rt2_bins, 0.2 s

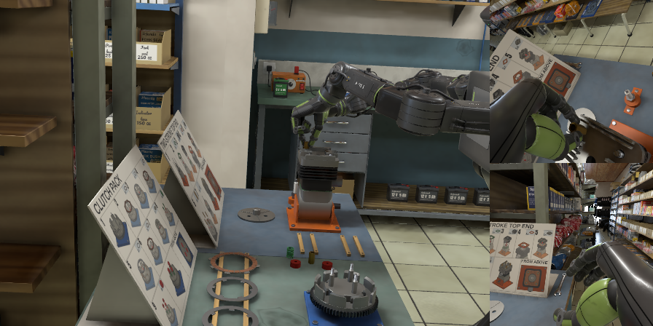R 540 -321 215, 48 62 -62, 86 -17 49, 47, tips 15 16 124, 21 78 126, 4 78 126, -13 78 122, -28 80 109. L 558 -35 224, -1 1 -100, -82 58 1, 0, tips 14 -37 124, 19 -58 125, 7 -44 68, -10 -40 61, -21 -40 55. Base. Camera 733 1591 611, 0 -96 -27, -100 -1 5

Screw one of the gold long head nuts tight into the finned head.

0 128 128 128 128 128 128 131 128 128 128 128 128 128 128 128 128 128 128 128 128 128 128 128 127 128 127 128 59 255 129 128 128 128 128 128 128 128 126 128 128 127 128 128 127 128 128 128
